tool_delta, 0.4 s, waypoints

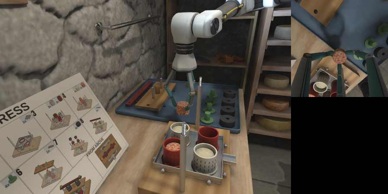R 124 361 664, 0 100 0, 97 0 -22, 45, tips 0 -29 199, 26 15 199, -25 15 199. Base. Camera 453, -3 43 90, 100 6 0

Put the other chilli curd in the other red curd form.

R392458429500500489485t500505499i493496499m507497498 B500500500
